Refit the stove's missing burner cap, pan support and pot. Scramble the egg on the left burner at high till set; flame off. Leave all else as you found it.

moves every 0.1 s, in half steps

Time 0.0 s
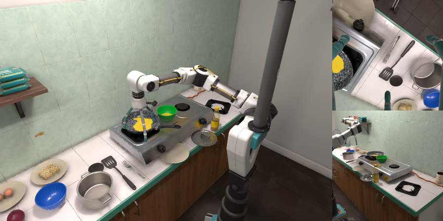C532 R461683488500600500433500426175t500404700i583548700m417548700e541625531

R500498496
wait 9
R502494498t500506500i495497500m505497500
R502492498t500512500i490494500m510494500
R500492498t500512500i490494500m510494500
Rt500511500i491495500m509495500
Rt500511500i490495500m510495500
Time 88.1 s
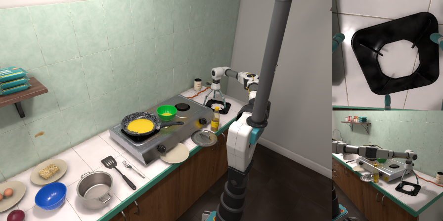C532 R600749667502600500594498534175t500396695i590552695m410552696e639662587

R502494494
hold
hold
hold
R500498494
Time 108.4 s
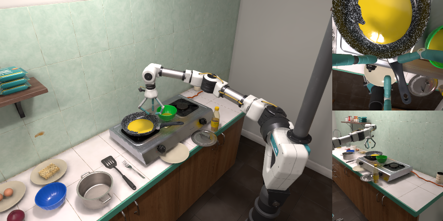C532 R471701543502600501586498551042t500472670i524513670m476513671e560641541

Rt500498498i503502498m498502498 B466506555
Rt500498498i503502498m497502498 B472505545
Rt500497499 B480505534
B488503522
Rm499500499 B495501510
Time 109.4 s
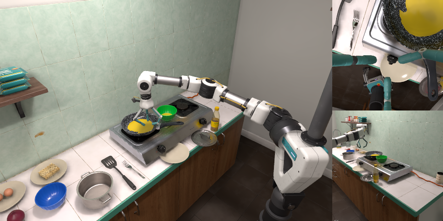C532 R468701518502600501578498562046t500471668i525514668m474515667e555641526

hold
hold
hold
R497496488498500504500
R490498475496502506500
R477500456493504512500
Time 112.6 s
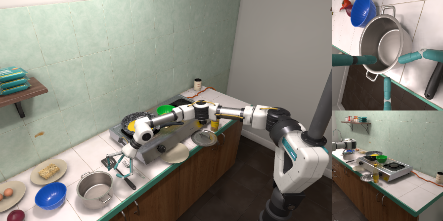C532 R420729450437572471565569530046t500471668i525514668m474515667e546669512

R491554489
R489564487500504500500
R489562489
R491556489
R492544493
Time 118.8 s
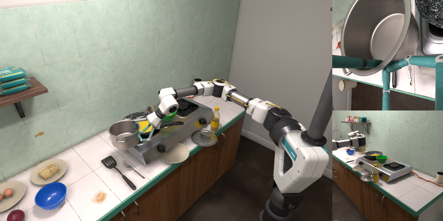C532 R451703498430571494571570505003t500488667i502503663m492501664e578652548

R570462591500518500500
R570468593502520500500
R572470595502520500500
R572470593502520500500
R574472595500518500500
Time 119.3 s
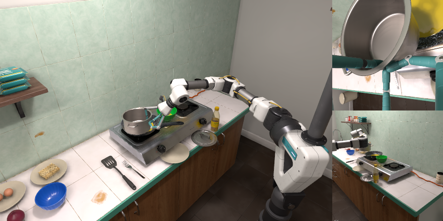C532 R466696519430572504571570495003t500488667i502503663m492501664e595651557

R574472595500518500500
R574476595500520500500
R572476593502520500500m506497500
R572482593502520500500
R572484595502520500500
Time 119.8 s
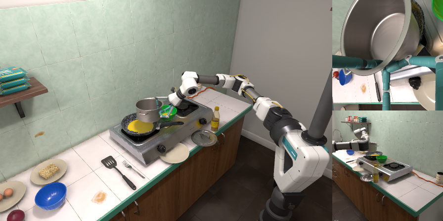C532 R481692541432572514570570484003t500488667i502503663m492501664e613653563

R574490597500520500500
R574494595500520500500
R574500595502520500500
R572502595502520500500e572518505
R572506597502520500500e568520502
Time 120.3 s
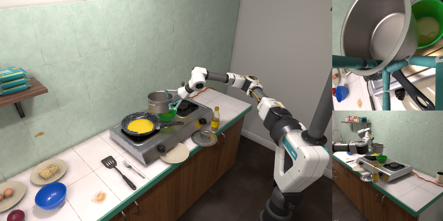C532 R497692564435572524567569474003t500488667i502503663m492501664e630656565

R572508597502520500500
R572508597502520500500
R574508595502520500500
R574510595502520500500
R572510595502520500500
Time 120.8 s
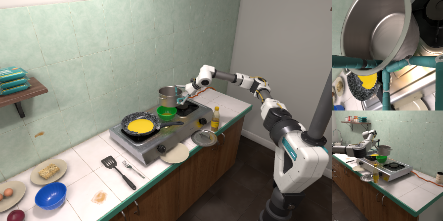C532 R512695586440572534563569464003t500488667i502503663m492501664e644659564

R572512593502520500500m506498501
R570516591502518500500
R567526585502518500500
R559536578502516500500
R552544568502514500500
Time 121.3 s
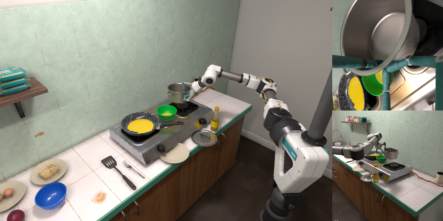C532 R527701607445572542558569456003t500489667i502504663m492502664e654659562

R542548555502512500500
R533546540
R524544526502506502500
R515534515502504502500
R511526509
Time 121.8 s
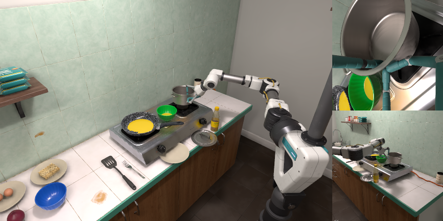C532 R533711617448572545555569453003t500488667i502504663m492502664e658659561

hold
hold
R502496496e494538502
Re494538502
Re494538502
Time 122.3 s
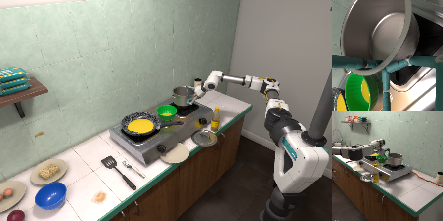C532 R534714618448572545554569453003t500489667i502504663m492502664e659659561

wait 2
R502498496500498500500m505498502
R500502496500496500500
R500506496502494500500
R500510496502492500500
R500514496502490500500
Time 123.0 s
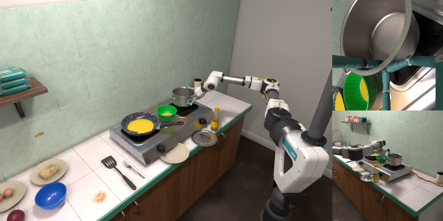C532 R534715618447572544556569454003t500488667i502504663m492502664e659659561

R500518496502490502500
R500520496502490502500
R500518496500492502500
R500514494500494500500
R500510494
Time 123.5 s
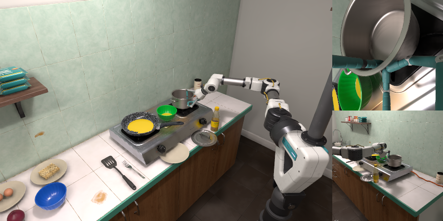C532 R533720617444572540559569458003t500488667i502504664m492502665e659659560

hold
R502504496
hold
hold
hold
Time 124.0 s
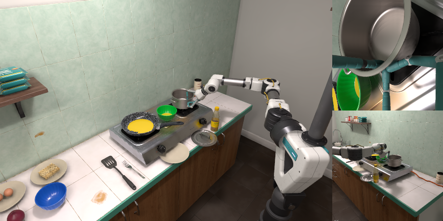C532 R533721617443572540559569458003t500489667i502503663m492501665e659659560

R500496498
hold
hold
hold
hold
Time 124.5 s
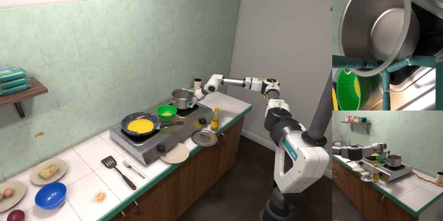C532 R533721617444573539559569458003t500489667i502503663m492501665e659659560

R502496496
hold
hold
hold
R500496498500500500500t500513491i501492500m505499501
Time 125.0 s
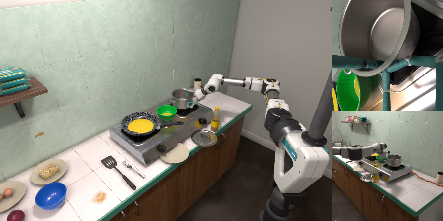C532 R533721617444573539559569458003t500489667i502504663m492501665e660659560

Rt500504497i500497500m502499500
Rt500499500i501500500m500500501
Ri501501500m499501500
Rt500499499i502501500m498502500
Rt500498499i503501500
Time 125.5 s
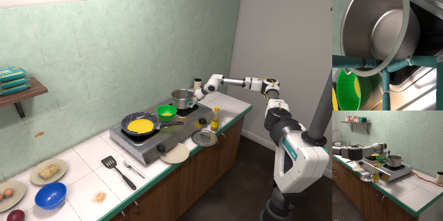C532 R533720617444573539559569458006t500486668i503504663m491502665e659659560

Rt500495499i508504501m495503500
Rt500488499i517508503m490507501
Rt500484500i521510503m487510502
Rt500490501i518508503m489509502
Rt500497501i513505502
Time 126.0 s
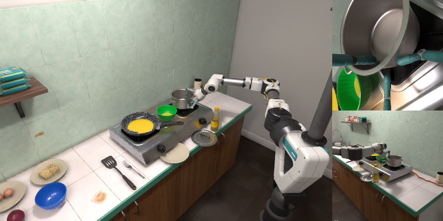C532 R533720617444573539559569458041t500470667i522514666m479511667e659659560

Rt500501500
Ri504501501
Ri501500501
R500496496i500499501
R502486496i498498501
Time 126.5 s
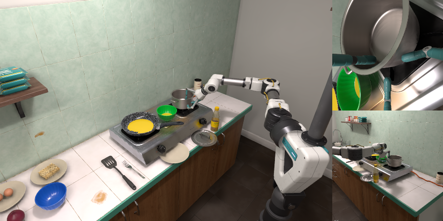C532 R533720617444573539559569458050t500470667i531518668m475514667e659659560

R504472494
R509456493i497497500
R511444489i497498499
R513430487i497499499
R515420487e510502497
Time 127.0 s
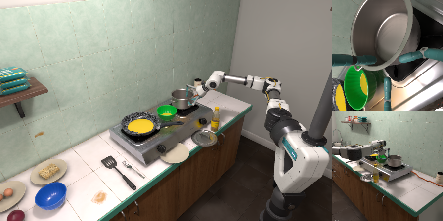C532 R535711616444572539559569458047t500471667i527515668m475515667e661658560

R515416489
R513420489i499500500
R509436491
R505454492
R502474496
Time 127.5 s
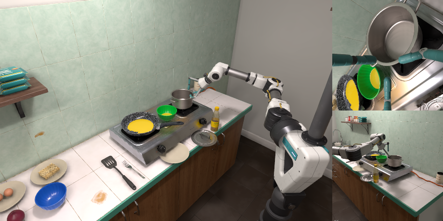C532 R537697614444573539559569458046t500471667i526515668m475515667e663657559

R502486496
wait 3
R500498498
hold
Rt500496503i503502503m497502503
Rt500474516i521512515m479512515
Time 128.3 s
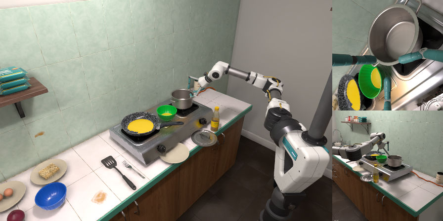C532 R537695614444573539559569458048t500469668i526515668m474515668e663657559

Rt500440522i551529521m449529521
Rt500422511i565537512m435538512
Rt500439497i554531498m446532498
Rt500471493i530517492m470517492
Rt500491496
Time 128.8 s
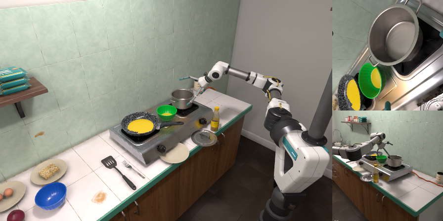C532 R537695614444573539559569458175t500377684i604560684m396560684e663657559

Rt500498499
hold
R499496492t500507503i494497503m506497503
R495494482502500500500t500513507i489494507m511494507
R490492463504498500500t500513507i489494508m511494508
R484488445506498500500t500510507i490495508m510494509
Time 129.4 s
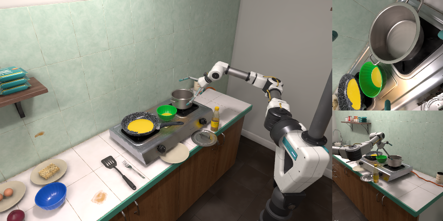C532 R536695612444572540559569459175t500388689i598556689m403556689e663657559

R475484424506498500500t500511507i490494508m509495508e490500503
R468480406506498498500t500511508i490494508m510494508e480500507
R463480395508498499500t500512505i490494506m512493505e473498508
R463480391508498499500t500512503i489494503m512493503e469496510
R463482389508498499500t500511501i489494501m509495501e461496511
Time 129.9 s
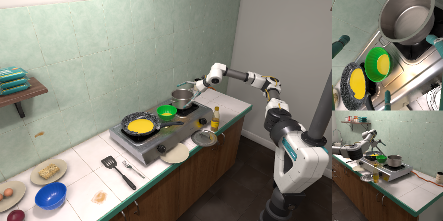C532 R529692593443570543560571464173t500407699i582547699m420546699e659656561

R463480391508498499500t500511500i491495500m509495500e453496513
R463482391508498499500t500511500i490494500m510494500e441500514
R461478391508498499500t500511500i489494500m510494500
R463478389508498499500t500512500i490494500m510494500
R463480389508496499500t500512500i489494500m510494500
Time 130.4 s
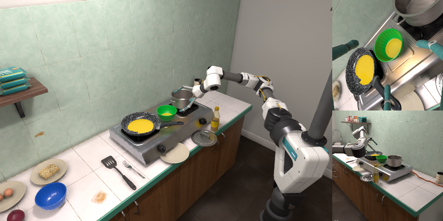C532 R521688570443568546561573469135t500426700i564537699m436537700e645656564

R463482389508496499500t500512500i489494500m510494500
R463480391508498499500t500512500i489494500m510494500
R463486391508498499500t500512500i489494500m510494500
R465494393510498499500t500512500i489494500m510494500
R465508395510496499500t500512500i490494500m510494500
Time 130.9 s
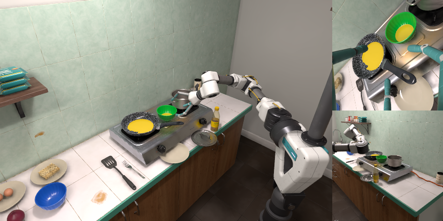C532 R513685547443565549563574475094t500447700i546527699m453527700e623655564

R465520397512496499500t500512500i490494500m511494500
R464534401512496499500t500512500i490494500m511494500
R464544401514496499500t500501500i499499500m501500500e395508475
R464550403514496499500t500507499i491495499m509495499e394508465
R464552403514496499500t500503500i498499500m502499500
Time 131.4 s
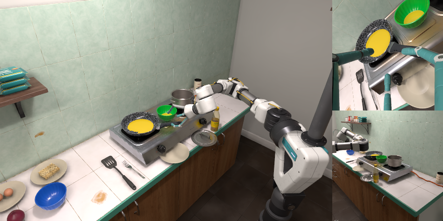C532 R504692526442561554564575484067t500460699i534520699m465520699e598656559

R466552408512498499500t500504500i496498500m504498500
R470554414512498499500t500507499i491495499m509495499
R477554428512496499500t500501500i499499500m501499500
R486558445510496499500e446520464
R494558464508496501500e469510480
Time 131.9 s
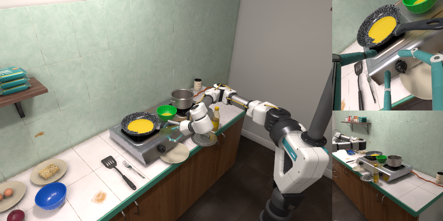C532 R498704509441556558565576493055t500466699i529517699m471517699e577661548

R501560478508498501500e479500487
R505558486508498501500e485496491
R507560490506498498500e487492491
R507560490506498498500e485496489
R509560493506498498500e483496485
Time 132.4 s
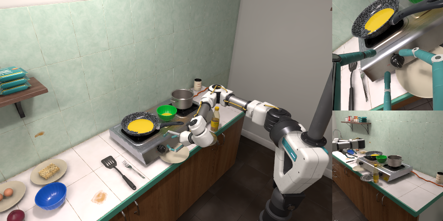C532 R498718506440553560565576498057t500465699i530518699m469517699e571660544

R509560493506498498500e481494485
R507560492506498498500e479498483
R507556492506498498500e477496480
R507550492506498498500e475492478
R507540492e477488478
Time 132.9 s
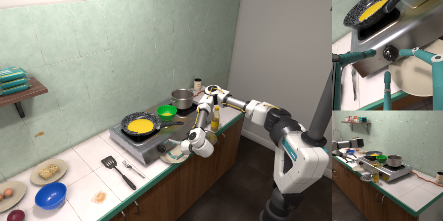C532 R499731505440551562566575503057t500465699i530518699m469517699e566659539

R504530494504498500500e483490485
R504518496e491492491
Re498496498
hold
hold
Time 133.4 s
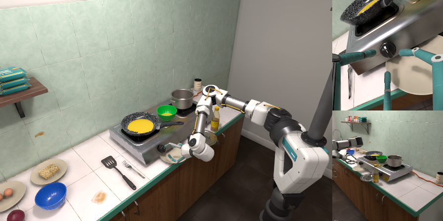C532 R499735505439549562566575504057t500465699i530518699m469517699e563658536

hold
R496500502
R491504507e504492504
R483512517e500482500
R476518524
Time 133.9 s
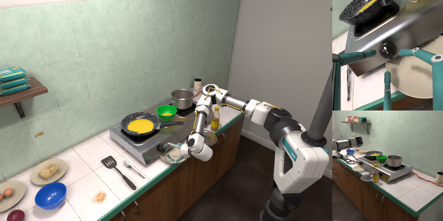C532 R497737507439549562566575504057t500465699i530518699m469517699e562656536

R470524532
R468526534
R472524532
R476520526500500500500
R483514519
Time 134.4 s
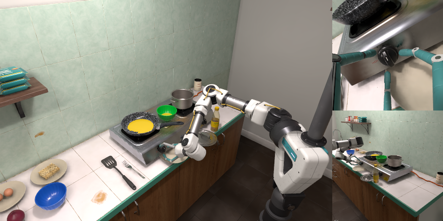C532 R491742513439549562566575504057t500465699i530518699m469517699e564657537

R487510513
R491504507
R496502506
hold
hold
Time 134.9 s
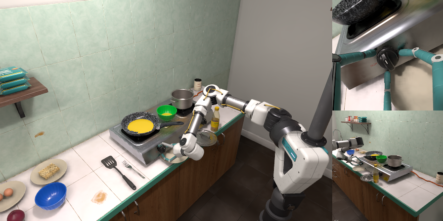C532 R489744515439550562566575504057t500465699i530518699m469517699e564658538

hold
Rt500505500i496497500m505498500
Rt500511500i491495500m510495500
Rt500512500i490494500m510494500
Rt500501500i499500500m501499500
Rt500506498i492495498m507496498
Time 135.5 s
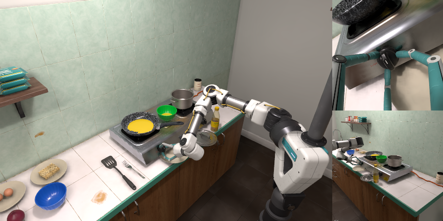C532 R489744515439550562566575504039t500474700i523514700m478513700e564658538

Rt500515495i482489494m517490494
Rt500522493i473484490m526485490
hold
hold
hold
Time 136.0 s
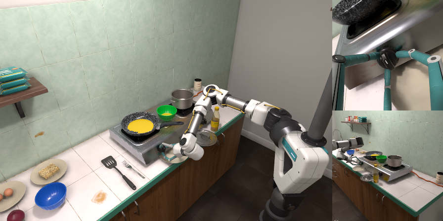C532 R489744515440550562566575504038t500476698i523513699m478512699e564658538

R502496498504496496500
R502496498509492493500
R502498498517486483500
R502498496524480478500
R502498496530474470500
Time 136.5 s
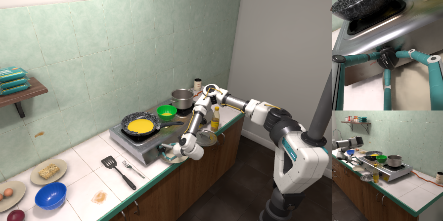C532 R489744515440550562571568515038t500476698i523513699m478513699e564656537

R502496498534470464500e491472489
R502496498539468460500
R502496498541468461500
R502496498539468460500
R502496498539466460500
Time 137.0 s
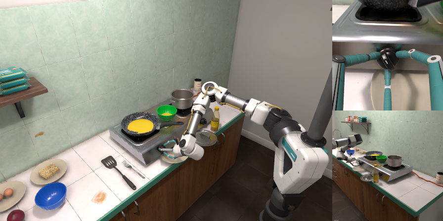C532 R489744515440550562580537547038t500477698i523513699m478513699e561651533

R502496498539466458500
R502496496541466459500
R500496496539468460500
R500496496539468460500e495488492
R500496498539466460500e502498502
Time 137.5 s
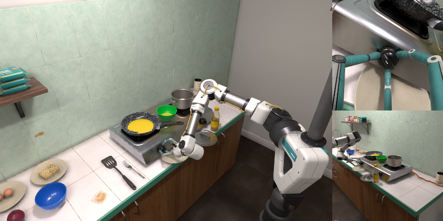C532 R489744515440550562570496571038t500477698i523514699m478513699e558645529

R502496498539466460500e505506508
R502496498535470462500
R500496498530474468500
R500496496524480476500e500498500
R500496496517484483500
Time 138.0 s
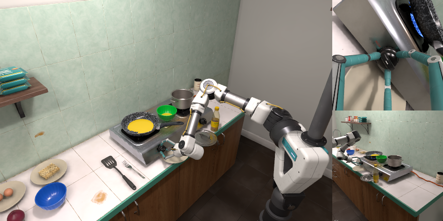C532 R489744515440550562548460578038t500477698i523514699m478513699e557644529

hold
hold
hold
hold
Rt500517495i476485491m524486491
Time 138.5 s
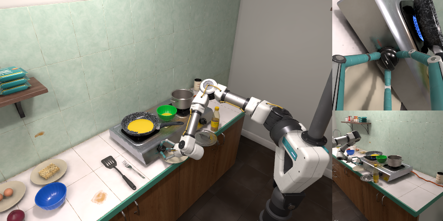C532 R489744515440550562543455578038t500477698i523514699m478513699e557645529

Rt500506498i488492496m512493496
Rt500493501i502500500m498501500
Rt500489501i507503500m493504500
R502496498t500488501i509503500m492505500
Rt500494500i506503500
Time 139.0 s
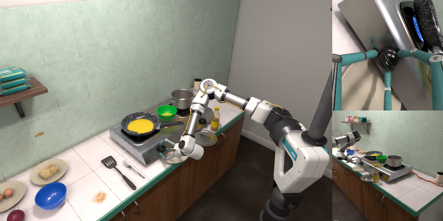C532 R489744515439550562543455578054t500466699i528516699m472516699e557644529

Rt500499500m498501500
R502498498
R504496496i499500500
R507494492
R513488487
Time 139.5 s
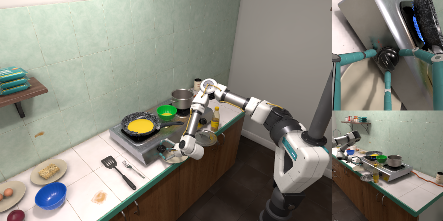C532 R489744515439550562543456579057t500465699i530517699m470518699e558644529

R519482479
R530472468
R539460458
R543446455
R539430458
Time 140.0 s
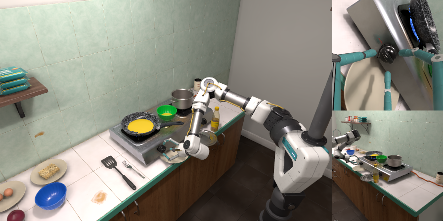C532 R495738509439550561543456579057t500465699i530517699m470518699e557641528

R530418468
R519414479
R511422489
R506440494
R504460498
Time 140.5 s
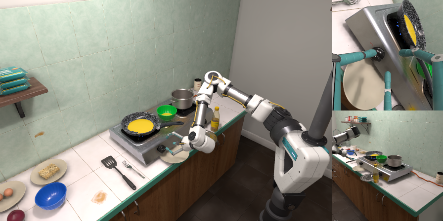C532 R499721504439550561543456579057t500465699i530517699m470518699e561633530

R502478498
hold
hold
hold
B503498503
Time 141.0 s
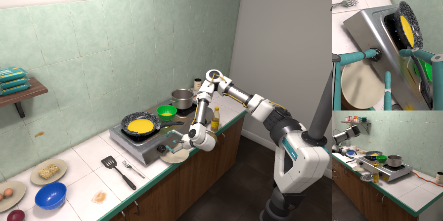C532 R499719504439550562543456579057t500465699i530517699m470518699e562631530

B511491511
B523482521
B534473531
B542468538
B545466541
